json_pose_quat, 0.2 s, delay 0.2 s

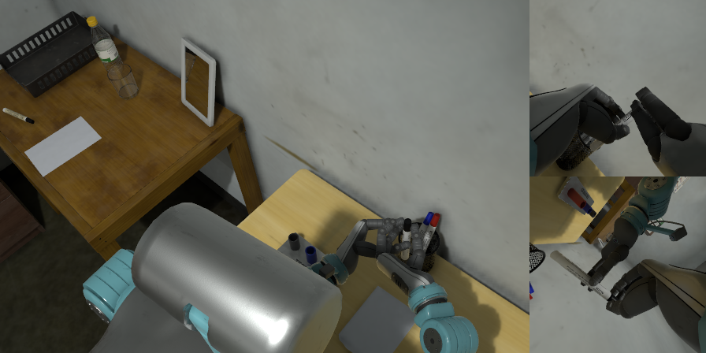R 496 -22 982, 96 29 0, -29 96 1, 9, tips 15 34 124, 21 58 126, 4 58 125. L 504 -16 932, 52 -85 3, -85 -52 -4, 12, tips 15 -32 124, 21 -59 125, 4 -59 125. Base. Camera 1 -228 1836, 42 47 -78, 60 -79 -16
{"right": {"position": [0.496, -0.022, 0.982], "rotation": [0.700, -0.099, 0.699, 0.105], "gripper": 0.009, "thumb": [0.015, 0.034, 0.124], "index": [0.021, 0.058, 0.126], "middle": [0.004, 0.058, 0.125]}, "left": {"position": [0.504, -0.016, 0.932], "rotation": [0.338, 0.601, -0.353, 0.632], "gripper": 0.012, "thumb": [0.015, -0.032, 0.124], "index": [0.021, -0.059, 0.125], "middle": [0.004, -0.059, 0.125]}, "base": [0.000, 0.000, 0.000]}

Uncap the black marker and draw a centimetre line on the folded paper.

{"right": {"gripper": 0.000, "thumb": [0.016, 0.047, 0.121], "index": [0.021, 0.047, 0.122], "middle": [0.005, 0.055, 0.125]}, "left": {"gripper": 0.000, "thumb": [0.015, -0.040, 0.122], "index": [0.021, -0.054, 0.124], "middle": [0.004, -0.056, 0.124]}}
